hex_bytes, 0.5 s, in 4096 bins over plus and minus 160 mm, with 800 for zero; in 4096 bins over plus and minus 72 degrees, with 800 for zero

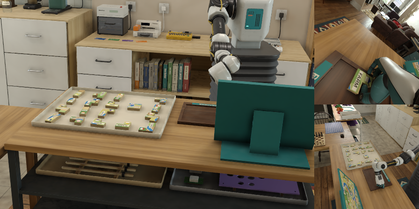R 375 698 1739, 0 100 3, 99 1 -17, 20, tips 17 22 107, 17 71 108, 6 45 63, -10 42 56, -22 41 51. Base. Camera 708, 1 35 94, 100 -3 0

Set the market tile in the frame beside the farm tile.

8097F9771800800800CA88008008008007F17FE800800800800800800800800800800800800
